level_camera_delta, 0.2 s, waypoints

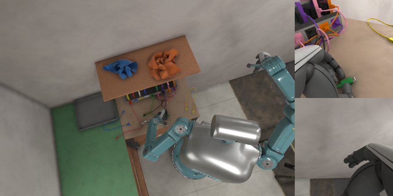R 511 999 517, 0 100 0, 39 0 92, 96, tips 15 -12 123, 21 106 124, 4 106 125. L 25 1653 409, 50 86 -3, -7 0 -100, 5, tips 18 -32 106, 18 -62 108, 6 -43 75. Base. Camera 1653, -9 94 33, 100 9 0

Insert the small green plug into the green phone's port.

R500500500 L503506500500500500496t500496500i501504500m500500500 B500500500
